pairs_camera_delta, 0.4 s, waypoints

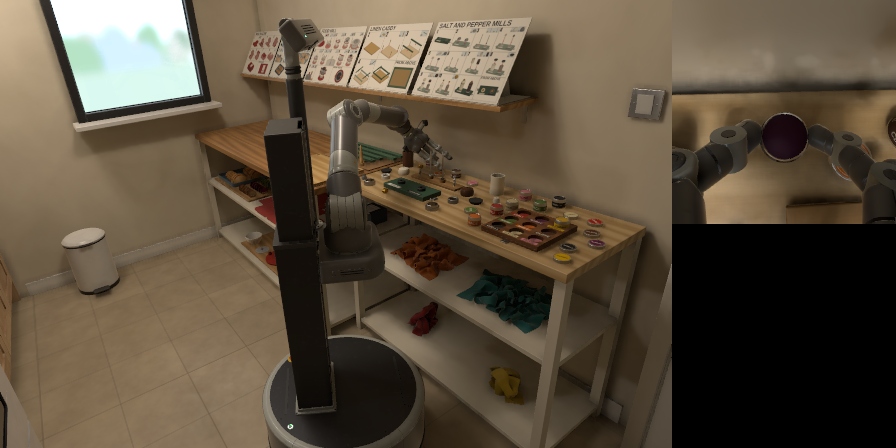R 428 -302 2028, 63 52 58, 48 32 -82, 37, tips 0 -31 175, 30 103 173, 0 30 178, -30 103 173. Base. Camera 675, -8 -90 -42

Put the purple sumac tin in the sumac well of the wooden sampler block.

position x=+9 y=-45 z=-31 rotation rx=+2.9 ry=-5.6 rz=-8.7 grip=-15 thumb thumb_x=+0 thumb_y=+16 thumb_z=-5 index index_x=+0 index_y=-5 index_z=+2 middle middle_x=+0 middle_y=-25 middle_z=-8 ring ring_x=+0 ring_y=-5 ring_z=+2 | base forward=+0 left=+0 turn_left=+0.0
